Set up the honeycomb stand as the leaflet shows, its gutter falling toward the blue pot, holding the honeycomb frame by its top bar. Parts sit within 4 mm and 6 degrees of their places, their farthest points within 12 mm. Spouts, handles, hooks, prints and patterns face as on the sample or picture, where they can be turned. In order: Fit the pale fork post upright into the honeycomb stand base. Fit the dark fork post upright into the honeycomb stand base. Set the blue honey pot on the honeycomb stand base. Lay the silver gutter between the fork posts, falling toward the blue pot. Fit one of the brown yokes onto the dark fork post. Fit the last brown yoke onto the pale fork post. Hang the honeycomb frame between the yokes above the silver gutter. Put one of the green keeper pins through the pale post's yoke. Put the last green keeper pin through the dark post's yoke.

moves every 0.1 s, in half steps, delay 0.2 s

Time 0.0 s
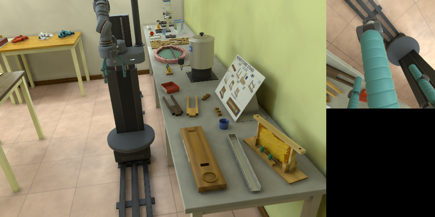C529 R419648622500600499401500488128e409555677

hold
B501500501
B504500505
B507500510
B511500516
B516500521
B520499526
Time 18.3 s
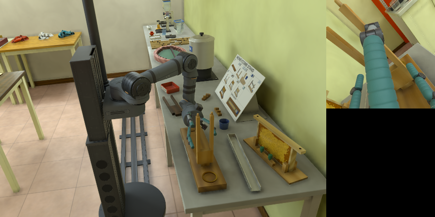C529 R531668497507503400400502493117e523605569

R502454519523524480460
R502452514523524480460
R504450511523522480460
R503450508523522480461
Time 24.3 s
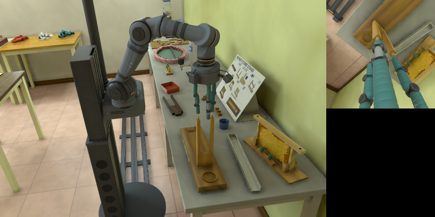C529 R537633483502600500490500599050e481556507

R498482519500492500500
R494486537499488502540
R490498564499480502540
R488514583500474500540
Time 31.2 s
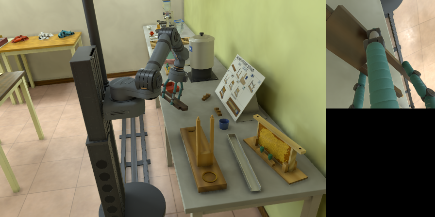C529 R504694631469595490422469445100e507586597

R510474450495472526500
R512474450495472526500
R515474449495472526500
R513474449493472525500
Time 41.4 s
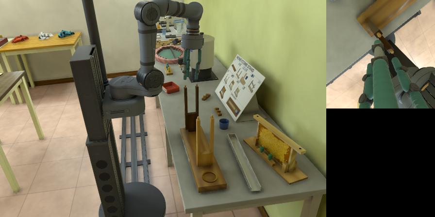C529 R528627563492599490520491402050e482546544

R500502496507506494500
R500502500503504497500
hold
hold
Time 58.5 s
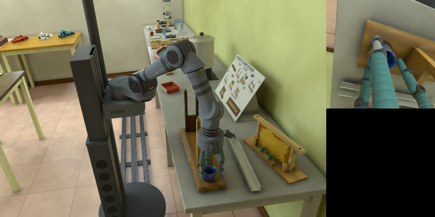C529 R539697467500600499408501540072e513575491

hold
R500492500
R500484500
R503470499e485484504
R508458497500498500500
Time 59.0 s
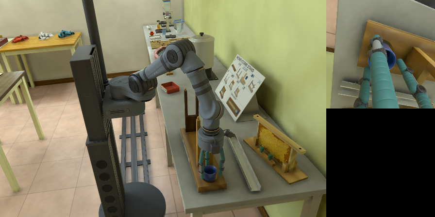C529 R539695467500600499408501540072e513574492

R525456494500494500500
R549464494502490501507
R570482506502484501500
R579500519500480500500
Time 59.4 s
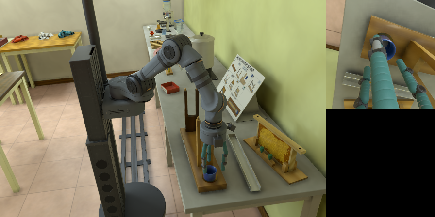C529 R545686466500600500407501536073e512572494

R578512541500478500500
R573520562500476500500
R563524578501478498500
R554524582499480497500
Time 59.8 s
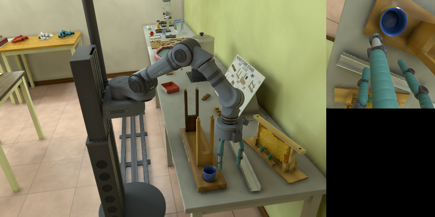C529 R561688474500600500402499521079e522578500

R549526584501482498500
R549526584501482498500
R547526575500482500500
R541526563500484500500
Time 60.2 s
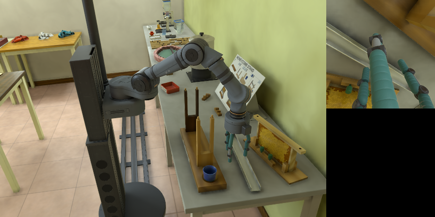C529 R570693490500600501400500508079e529580508

R528520539501488498500
R519512522501492498500
R507506508
hold
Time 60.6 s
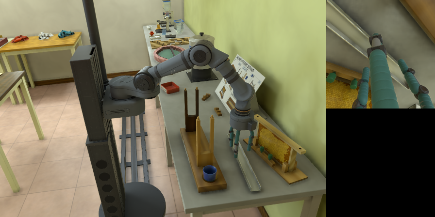C529 R578698502500600501400500497079e536584516

hold
hold
R501506498
R503514499
R502524501
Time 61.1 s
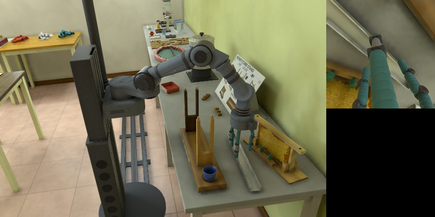C529 R579698503501600501400501497079e537585517

R501532503498500499500
R499534502
R500528500
R501520498
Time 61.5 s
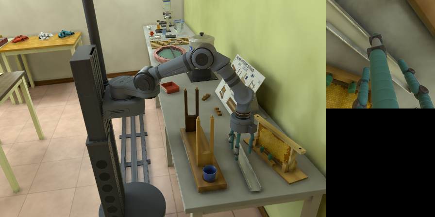C529 R579703503501600500400501497079e539588516

R500510500500500500472
R500506500
R500504500
hold
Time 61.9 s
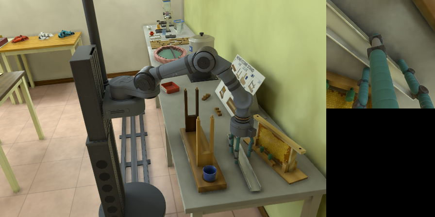C529 R579708503501600500400501497078e540591516

hold
hold
R500492500
R500482500
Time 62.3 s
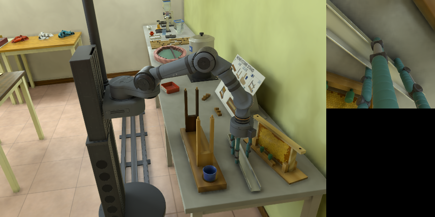C529 R579708503501600500400501497061e540591516

R497460501
R492440503
R489416506500498500500
R480402510
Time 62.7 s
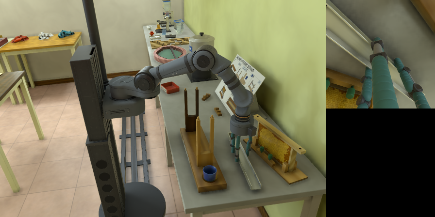C529 R579702503501600500400501497061e538585517

R472396513
R468396516
R467394520499498502500
R464394521e436442519
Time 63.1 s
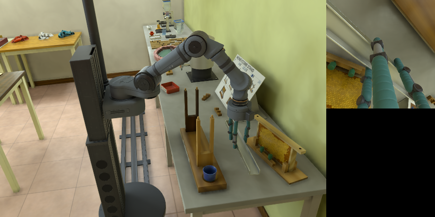C529 R575684505501600500400501496061e530573520

R461396522e434448518
R459396521502498501500
R459398523
R453402525501498503500
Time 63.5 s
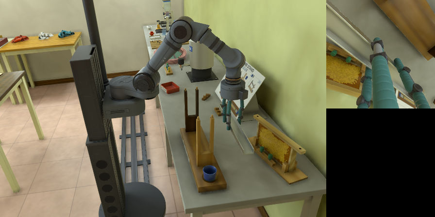C529 R567662509501600499400501495061e516560525

R442408526499496502500
R433416526
R422430526501498503500
R414448524501498503500
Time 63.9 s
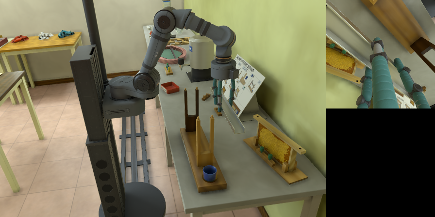C529 R557641514502600499400502492061e501551530

R413474521501498503500
R422492517501496503500
R444506512
R466512506
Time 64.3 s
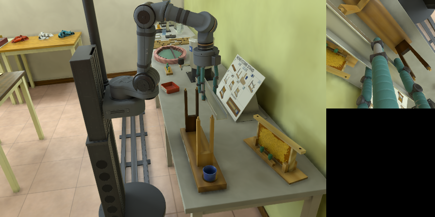C529 R537629519502600499401502490061e478546535

R486510502
R496504500
hold
R500500500
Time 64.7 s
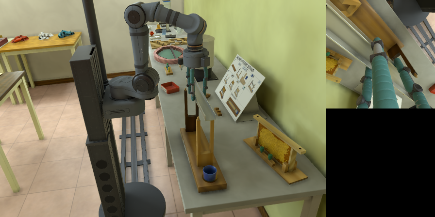C529 R531631521501600500401501489061e474546536

hold
hold
R500502500
R500508500
R500518500
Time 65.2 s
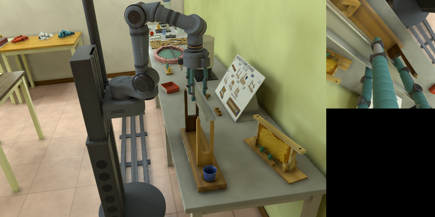C529 R531632521501600500401501489061e474546536

R500526500499500502500
R500528500
R500526500500500500500
R500522500
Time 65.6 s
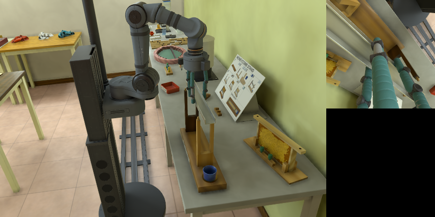C529 R531636521500600500401500489061e476546536

R497516501
R500510500
R500504500
R500500500
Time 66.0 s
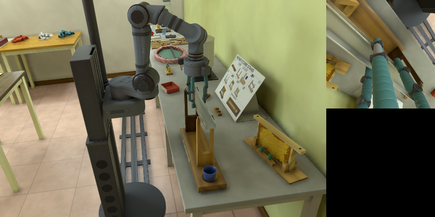C529 R531641521500600500401500489061e477546536

hold
hold
R500512500
R500528500
R499550502
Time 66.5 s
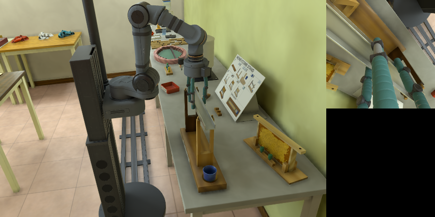C529 R531642521500600500401500489061e478546535

R500570500
R500582500
R500584500501500498500
R498580499505500498500
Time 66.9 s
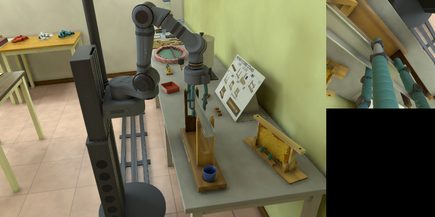C529 R531652521500600500401500489060e483547534

R498574499509500500500
R499562497511500501500
R501544498511500501500
R498530499
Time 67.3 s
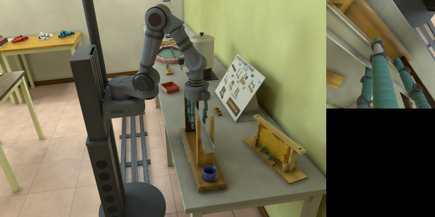C529 R531670521500600504401500489060e497550529

R498520499
R500516500
R499516502
R500512500
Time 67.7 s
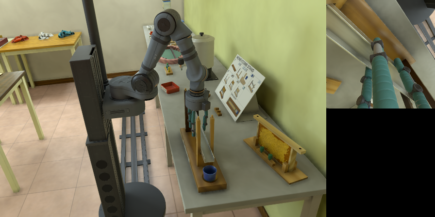C529 R531678520499600508401500489060e504553524

R500506500
hold
hold
R500502500500500500519
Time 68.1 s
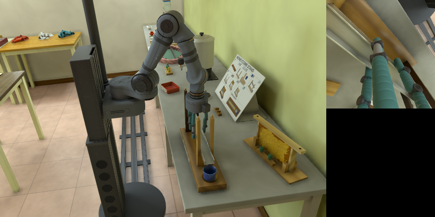C529 R531681520499600508401500489061e506555523

hold
hold
hold
hold
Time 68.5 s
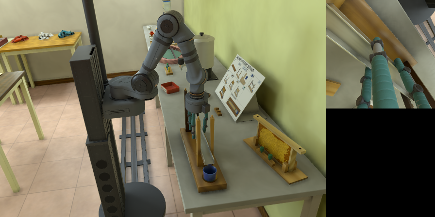C529 R531681520499600508401500489065e507555523

hold
hold
hold
R500492500
R500482500
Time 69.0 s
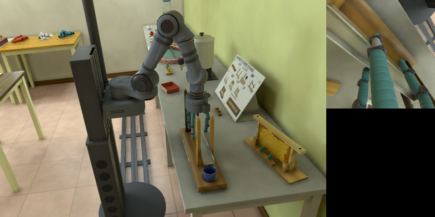C529 R531681520499600508401500489080e507555523

R501468498
R504454500
R517452510
R536460523e488494521
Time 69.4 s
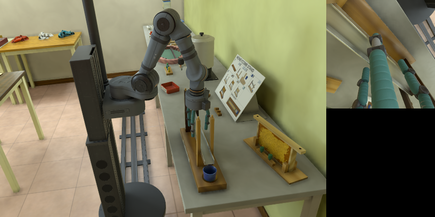C529 R531676520499600508401500489080e503553524

R556478541499498502500e519502526
R568498558497498501473e544510534
R572516573e559516543
R571526581498500499500
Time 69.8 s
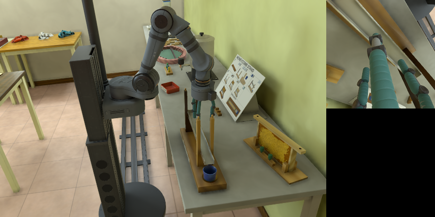C529 R542669528499600507401500488080e504552531

R564532585
R558534589497500497500
R552534592
R546534596499498497500
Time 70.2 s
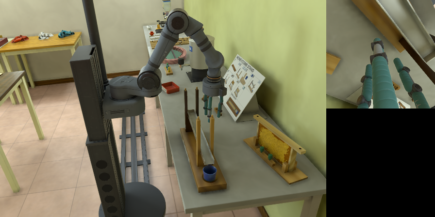C529 R555676546499600506401499489053e518557543

R539536597499498497500
R534536599
R529536599498500499500
R526534600
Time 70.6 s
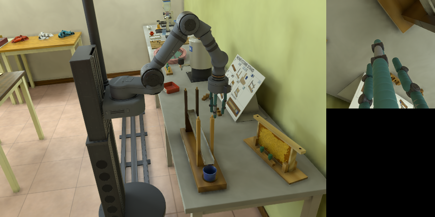C529 R563682565499600505401500488053e526562554

R525534604499500497500
R520532604499498497500
R519532606499498497500
R518532603499500497500
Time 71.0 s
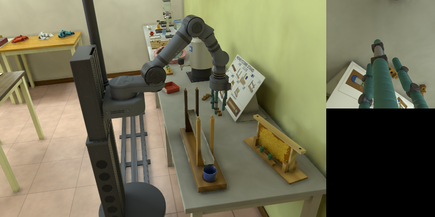C529 R568690587499600503401500488053e533569571

R515530591498500499500
R513528577498500499500
R511522553499500497500
R507514532
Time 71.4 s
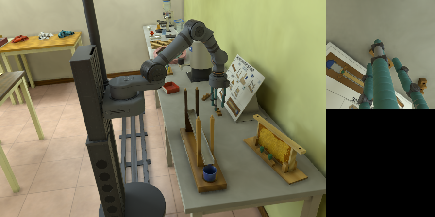C529 R572698610499600501401500487053e537580591

R504506511
hold
hold
hold
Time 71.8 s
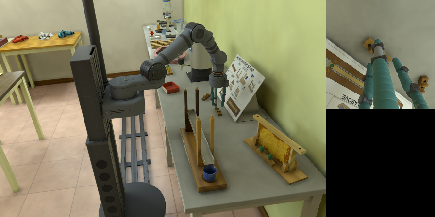C529 R573700614500600501401501487053e538582595

R500506500
R502514501500498500500
R502524501
R502534501498500499500
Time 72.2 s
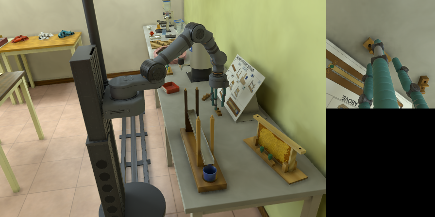C529 R573701614501600501401501487053e538583595

R500536500
R500528500500500500500
R500518500
R500510500500500500472
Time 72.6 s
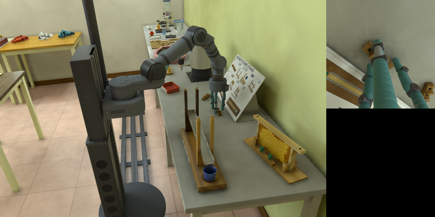C529 R573707614501600500401501487053e540587596

R500506500
R500504500
hold
R500502500
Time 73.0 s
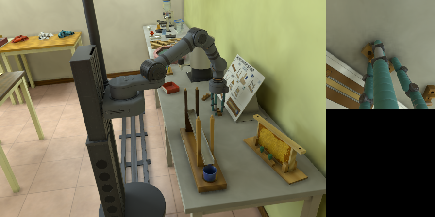C529 R573710614500600500401500487042e541589597

hold
hold
hold
hold
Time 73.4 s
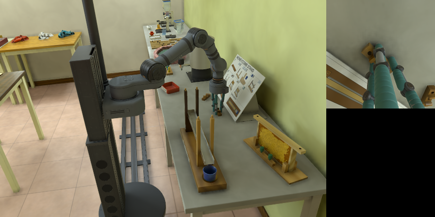C529 R573710614500600500401500487033e541589597

R500492500
R500482500
R497466497500496500500
R494452493500490500500
R488436483500482500500
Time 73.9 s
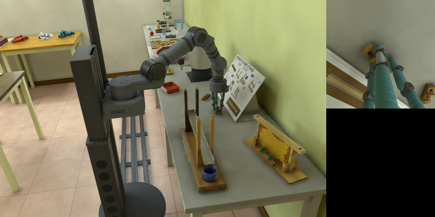C529 R573707614501600500401501486033e540588596

R479428473499474502500
R471422462499468502500
R466422455499466502500
R463422452499464502500
